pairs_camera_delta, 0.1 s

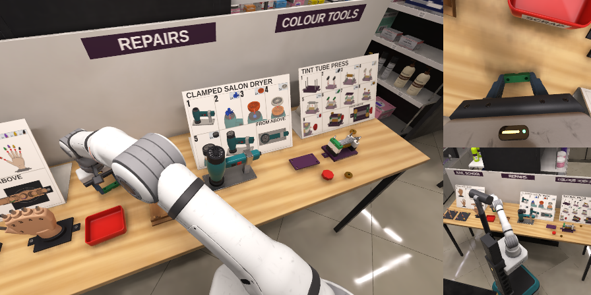R -406 139 761, 1 67 74, -76 48 -43, 53. Base. Camera 669, 0 -68 -74

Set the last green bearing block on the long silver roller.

position x=+0 y=-4 z=-4 grip=-11 | base forward=+0 left=+0 turn_left=+0.0
